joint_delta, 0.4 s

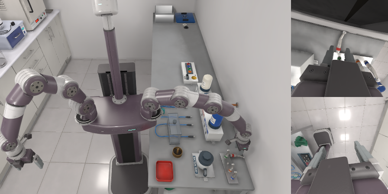R joints 44 17 18 108 0 37 -44, 318 -436 282, 0 0 -100, 0 -100 0, 94. L joints 74 73 10 52 -4 36 15, 210 733 83, 1 16 -99, 100 -8 -1, 38. Torso joints 876. Base. Camera 794 108 1197, -70 5 -71, 7 100 -1

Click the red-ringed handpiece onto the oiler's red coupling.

L500599481422500494499500 B500500500
